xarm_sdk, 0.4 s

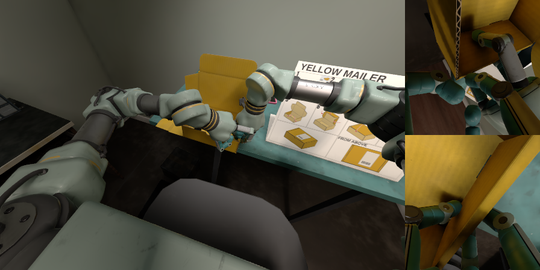R 470 -29 26, 1 1 -100, -6 -100 -1, 7, tips 0 -23 143, 5 -3 147, -5 -3 147. L 428 -6 85, 44 -58 -68, 87 47 16, 10, tips 0 -2 145, 16 -9 108, -16 -9 109. Base. Head 17 49. Camera 95 23 442, 63 19 -75, 30 -96 0
right.set_servo_cartesian([470.5, -29.5, 25.8, -179.3, -0.3, -3.5])
right.set_gripper_position(42)
right.move_thumb(0.0, -23.0, 143.2)
right.move_index(4.5, -3.0, 146.9)
right.move_middle(-5.0, -3.3, 147.0)
left.set_servo_cartesian([428.1, -6.3, 85.2, 167.1, 45.4, 109.1])
left.set_gripper_position(61)
left.move_thumb(0.0, -2.1, 145.2)
left.move_index(16.1, -9.2, 108.2)
left.move_middle(-16.2, -9.0, 108.8)
base.move(0.0, 0.0, 0.0)
head.move(17.2, 48.8)

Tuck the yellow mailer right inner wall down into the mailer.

right.set_servo_cartesian([471.1, -28.8, 31.4, -179.9, 0.1, -3.5])
right.set_gripper_position(75)
right.move_thumb(0.0, -27.4, 143.3)
right.move_index(8.5, -0.4, 146.7)
right.move_middle(-9.1, -0.7, 146.8)
left.set_servo_cartesian([433.9, 67.2, 120.0, 180.1, 41.4, 122.0])
left.set_gripper_position(78)
left.move_thumb(0.0, 4.2, 148.5)
left.move_index(16.1, -9.3, 108.1)
left.move_middle(-16.1, -9.3, 109.1)
base.move(0.3, 0.1, 0.0)
